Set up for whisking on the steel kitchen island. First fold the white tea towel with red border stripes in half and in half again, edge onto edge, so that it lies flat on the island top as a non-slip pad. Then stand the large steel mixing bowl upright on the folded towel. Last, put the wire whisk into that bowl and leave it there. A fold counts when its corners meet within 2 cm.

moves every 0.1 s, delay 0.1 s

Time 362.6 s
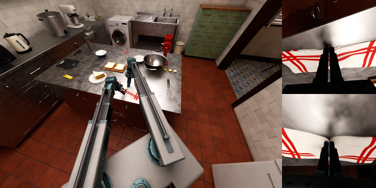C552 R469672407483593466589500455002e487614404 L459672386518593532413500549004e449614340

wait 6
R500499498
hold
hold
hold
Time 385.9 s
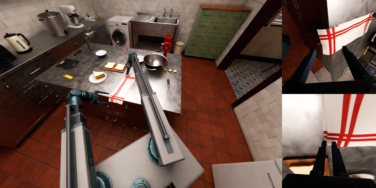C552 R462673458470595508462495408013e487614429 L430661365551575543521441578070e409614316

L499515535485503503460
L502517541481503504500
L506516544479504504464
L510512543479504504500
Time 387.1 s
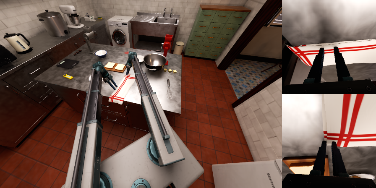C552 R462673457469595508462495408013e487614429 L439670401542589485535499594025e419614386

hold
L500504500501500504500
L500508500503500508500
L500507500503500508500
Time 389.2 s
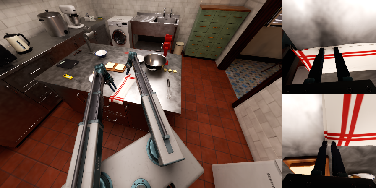C552 R462673458469595507462495408010e487614429 L438673397530595489535500594025e424614379

R501500501501500500503
R500500500
R500500500500499499500
hold
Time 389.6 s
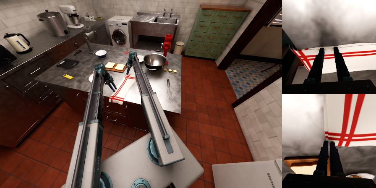C552 R462673458469595508462495408005e487614429 L438673397530595489535500594025e424614379

hold
R499500500500500500500 L500500500
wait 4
R500500501 L499500500
R500500502500500499500
hold
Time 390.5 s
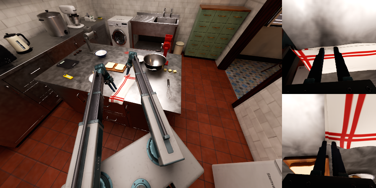C552 R462673458469595507462495408012e487614429 L438673397530595489535500594025e424614380

hold
hold
L499500498
L498500496
L497500495
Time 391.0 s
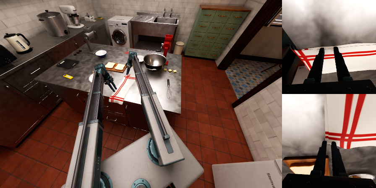C552 R462673458469595507462495408011e487614430 L437673397530595489535500594025e424614379

L497500495
L498500495
L498500495
L498500495
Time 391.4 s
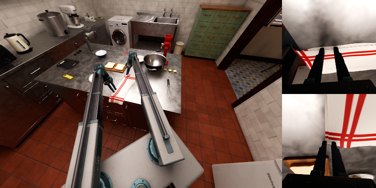C552 R462673458469595507462495408012e487614430 L437673395530595489535499594024e423614377

hold
hold
hold
R500497502502501503500
R500495501503501506511
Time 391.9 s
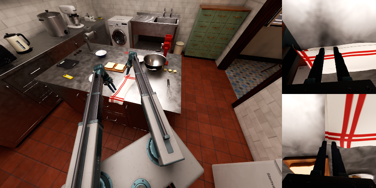C552 R462673458469595507462495408012e488614429 L437673395530595490535499594024e423614377

R498495498503500506500 L498499498
R497496496503500503500 L498499498500500500500
R498498497
hold
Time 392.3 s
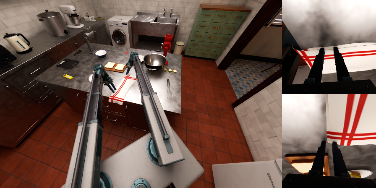C552 R461672457463592512462496408023e490614425 L437673394531595489535499594024e423614376

R499499499
hold
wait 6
R499500500503500497500
R499502501505500494500
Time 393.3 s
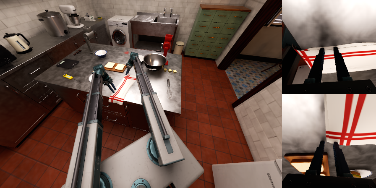C552 R461672457464592513462498408023e489614424 L437673394531595489535500594024e422614376

R499502500503500495500
R500501500500500497500
R500501500499500498500
hold
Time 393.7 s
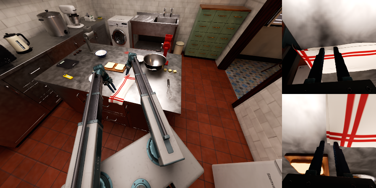C552 R461673457469594515462502408023e486614424 L437673394531595489535500594024e423614376

R500500501500500499500
R501500502
R501499503
R502499505
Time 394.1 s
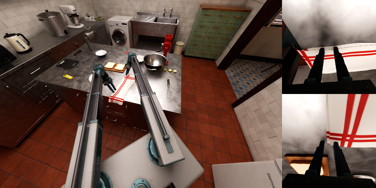C552 R461673458470594514462502408023e486614425 L437673394530595489535500594024e423614376

R502499505
R502499505
hold
hold
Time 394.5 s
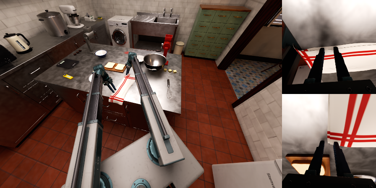C552 R462673459470594514462502408023e486614426 L437673394530595489535500594024e423614376

hold
R501500502500500500500
R501499503499500501500
R501496503500500504500
R502493500503500507500
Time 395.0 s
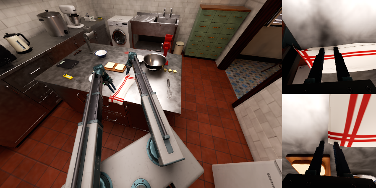C552 R462673459468594513462500407023e488614427 L437673394530595489535500594024e423614376

R507492491504500507500
R513494481503500505500
R519497475
R521500474499500499500
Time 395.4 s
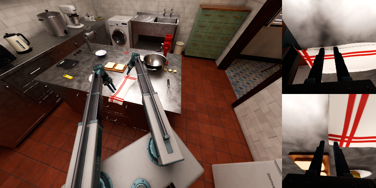C552 R466671454460590517462500407023e497614418 L436673394531595489535500594024e423614376

R516503480498500497500
R510504487498500495500
R504504494498500495500
R501503498498500495500
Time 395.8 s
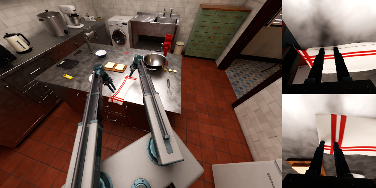C552 R472672447465593514462500407023e498614413 L436673394530595489535500594024e423614376

R500502500498500496500
R499501500
R500500502 L500499501
R501500504500500499500 L501500503
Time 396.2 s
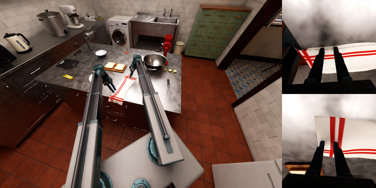C552 R472673447469594512462500408022e496614415 L436673394530595489535500594024e423614377

R502500507 L502500506
R502500508 L503500509
R503500509 L503500509
R503500509 L503500508
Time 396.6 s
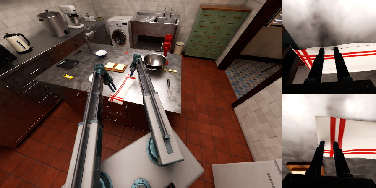C552 R473673449470594512462500407022e497614418 L437673397530595489535500594024e424614380

R502500507 L503500507
R501500505 L502500505
R501500504 L501500503
hold
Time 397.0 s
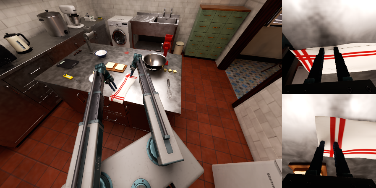C552 R474673452470594512462500407022e497614420 L438673399530595489535500594024e424614381

hold
hold
R500497501501500503500 L501497501499500497500
R500494501503500507500 L501494501498500493500
R501487501505501512500 L500488500496500488500
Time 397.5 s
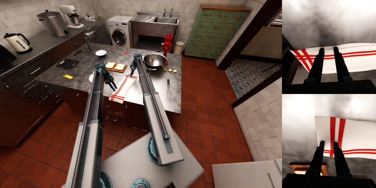C552 R474673452467593513462500407022e500614418 L438673399533594488535500594025e422614382

R500480496507501516505 L499484498496500486504
R497483484510500511500 L499486494499500489500
R493489471511501502512 L499491490504499492511
R489492458514503496500 L497492487508498493500
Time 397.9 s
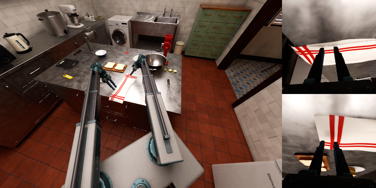C552 R473667447453585524461504408023e505614404 L438668397548586485535497594025e414614381

R487492450517504493518 L496492485510498493519
R486492445519505489500 L496492484512498493500
R487492446518505486506 L496491484512498494507
R487492446516505483500 L496491484512498495500
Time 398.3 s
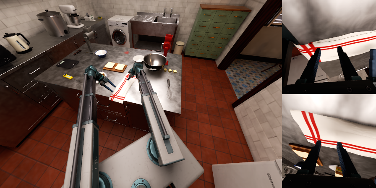C552 R468665427465581547458532415047e494614368 L437666392557582500531479593050e408614366

R486492446513506481507 L496491484513498496508
R486491445511506480500 L496491484513498497500
R487491445508505480507 L496491483512498498507
R487491445506505482500 L496491483511498498500
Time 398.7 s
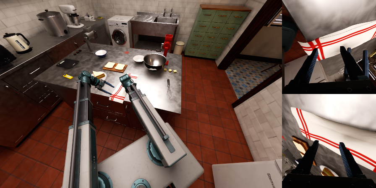C552 R462662403492576564465558427060e478614339 L435663385561577517526460588065e406614349

R487491444505505483507 L497490483511498498508
R487491443503505484500 L497490484511498498500
R487492445502504485504 L496490484511498499504
R490493455501503488500 L497492487509498499500
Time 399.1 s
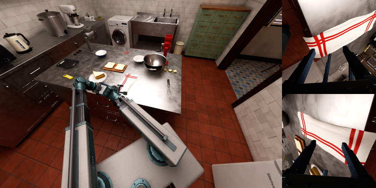C552 R456658379515571569476571433072e463614317 L433659378562572531523446581078e405614334

R493495468501502492500 L498494490506499500500
R497497483500501496500 L500496495503500500500
L501498498501500500500
hold
